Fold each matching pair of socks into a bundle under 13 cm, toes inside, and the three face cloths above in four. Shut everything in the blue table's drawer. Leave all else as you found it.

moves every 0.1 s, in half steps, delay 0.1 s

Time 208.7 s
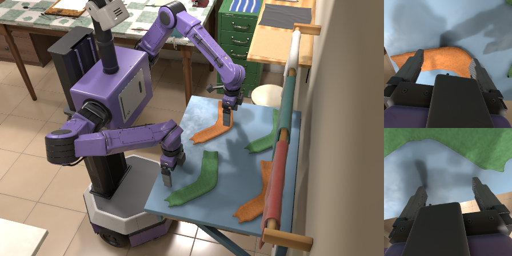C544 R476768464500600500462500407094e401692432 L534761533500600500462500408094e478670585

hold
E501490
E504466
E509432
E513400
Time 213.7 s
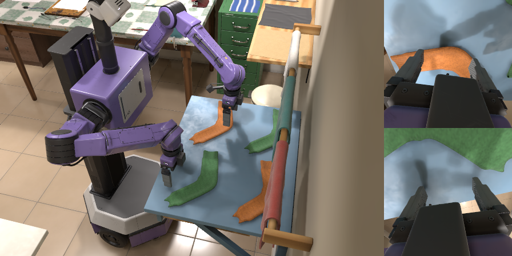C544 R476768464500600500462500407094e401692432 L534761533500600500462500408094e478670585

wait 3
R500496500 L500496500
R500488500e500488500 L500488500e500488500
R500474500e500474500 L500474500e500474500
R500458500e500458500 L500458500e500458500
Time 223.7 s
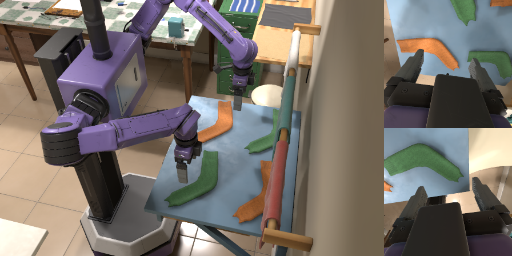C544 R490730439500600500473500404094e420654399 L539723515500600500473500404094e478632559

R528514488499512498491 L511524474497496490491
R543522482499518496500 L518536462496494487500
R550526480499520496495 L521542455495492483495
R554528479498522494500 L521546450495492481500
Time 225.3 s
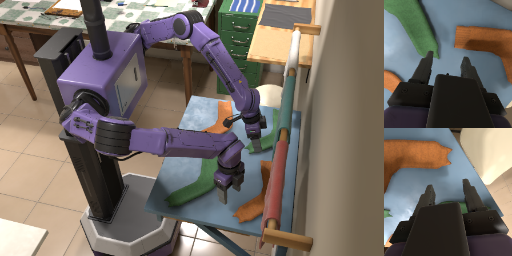C544 R525751427505600495429500429055e448660409 L555752483525597498491500400055e493658542

R548538486499522498497 L532536458499494498497e520582476
R544536488499520498500 L530534460499494498500e514584477
R540532487499518498500 L527532463499494498500e509584479
R535528490499514498500 L522528469e502578477
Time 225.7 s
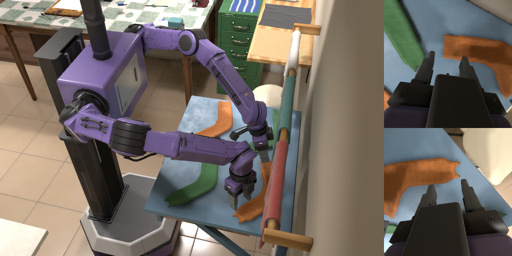C544 R533758424504600493421500439052e456665413 L561758475526596499495500400052e497673537

R527522492499512498500 L518520476499496498500e494564479
R515514496 L510512485
R508506498499504498497 L504504493499498498497
R502500499499500498497 L501500498499500498497
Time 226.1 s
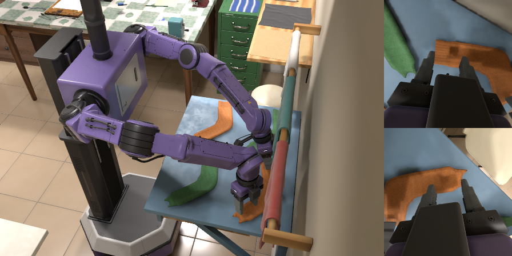C544 R538762423504600493417500445051e461669416 L564762471527596499497500400052e497685533

L500500500499500498497
hold
hold
hold
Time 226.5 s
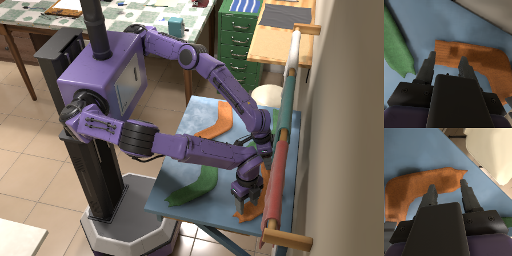C544 R538762423505600493417500445049e461669416 L564762471528596499497500400049e497685533

R500508500 L502506499
R500516500 L504514499
R501524502 L505522496
R502526501 L507524496
R502526501 L505524496
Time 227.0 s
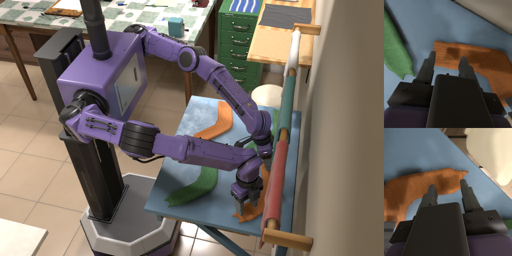C544 R538764423505600493417500445049e462670416 L565764471528596499497500400049e497688532

R501522502 L503520497
R501516502 L501516498
R499510502 L500510500
R501508502 L500508500
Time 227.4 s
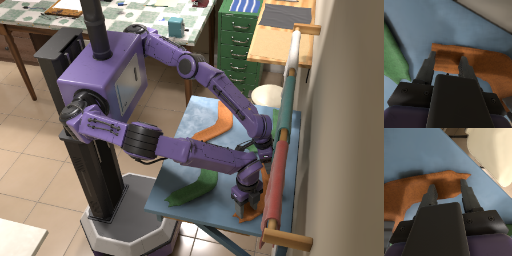C544 R538769423505600493417500445049e463673417 L565768470527596499497500400049e495695531

hold
R500504500
L500502500
hold
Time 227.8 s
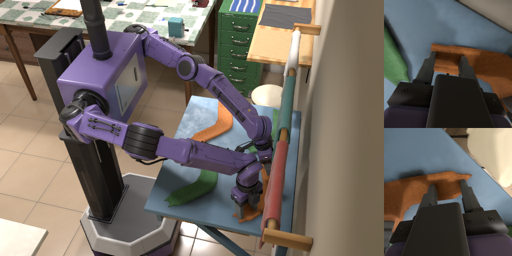C544 R538770423505600493417500445049e463673417 L565769470528596499497500400049e495696531

hold
hold
R500502500 L500502500
L500504500
hold
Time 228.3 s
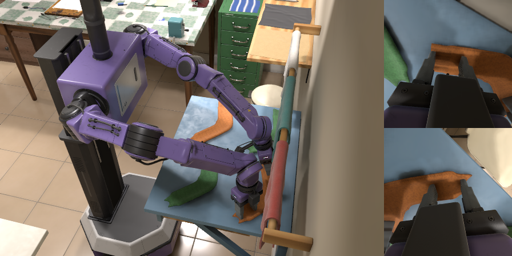C544 R538770423505600493417500445049e463673417 L565769470528596499497500400049e495696530

R500502500
hold
hold
R500502500500500500494 L500502500500500500494
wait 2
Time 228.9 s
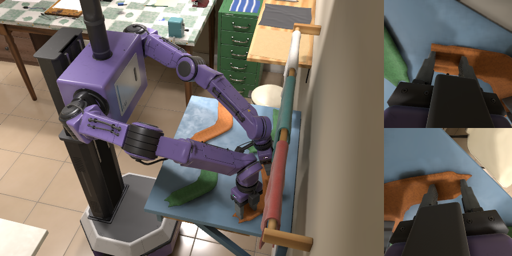C544 R538770423505600493417500445043e463673417 L565769470528596499497500400043e495696530

hold
R500502500500500500494 L500502500500500500493
hold
hold
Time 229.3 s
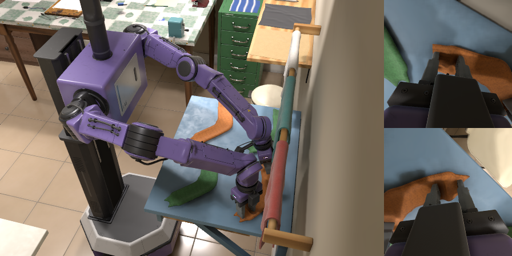C544 R538770423505600493417500445037e463673417 L565769470528596499497500400036e495696530

hold
R500502500500500500493 L500502500500500500494
hold
hold
